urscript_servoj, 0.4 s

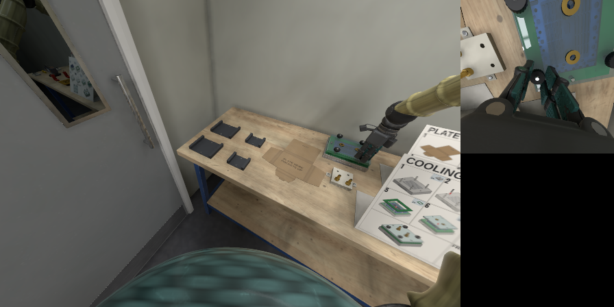R joints 147 31 -18 97 -21 -42 134, 673 -616 78, 1 0 -100, 49 -87 0, 24. Torso joints 595. Base. Camera 132 2 597, 72 3 -70, 4 -100 0
servoj([2.5619, 0.5478, -0.3093, 1.6913, -0.3696, -0.7375, 2.3354])
rq_move(199)
set_torso([0.595])
set_base([0.000, 0.000, 0.0000])

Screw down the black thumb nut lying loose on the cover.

servoj([2.5628, 0.5454, -0.3135, 1.6923, -0.3634, -0.7367, 2.3468])
rq_move(169)
